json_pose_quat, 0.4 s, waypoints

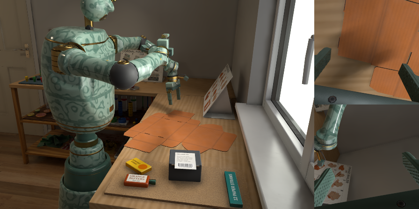R 409 102 444, 4 100 6, 0 -6 100, 110. L 429 372 91, 13 -5 -99, -31 -95 1, 110. Base. Camera 591 -1223 610, -16 93 -32, 99 17 1
{"right": {"position": [0.409, 0.102, 0.444], "rotation": [0.014, 0.013, 0.687, 0.727], "gripper": 0.110}, "left": {"position": [0.429, 0.372, 0.091], "rotation": [0.015, 0.985, -0.159, 0.070], "gripper": 0.110}, "base": [0.000, 0.000, 0.000]}

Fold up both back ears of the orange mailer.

{"right": {"position": [0.519, 0.068, 0.368], "rotation": [-0.166, 0.541, 0.506, 0.651]}, "left": {"position": [0.428, 0.372, 0.091]}}
